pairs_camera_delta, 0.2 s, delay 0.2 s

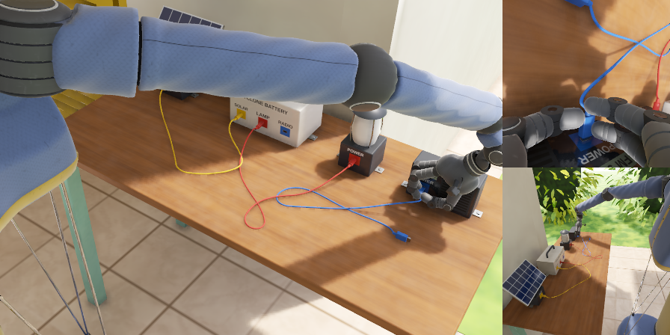R 441 72 1547, -50 43 75, -70 -71 -7, 3, tips 0 -13 160, 15 7 162, -15 17 162. Base. Camera 1068, 2 -77 -63

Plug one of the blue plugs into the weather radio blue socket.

position x=+2 y=-6 z=+1 rotation rx=+0.0 ry=+0.1 rz=-0.2 grip=-2 thumb thumb_x=+0 thumb_y=+25 thumb_z=-20 index index_x=+0 index_y=-24 index_z=-18 middle middle_x=+0 middle_y=-28 middle_z=-17
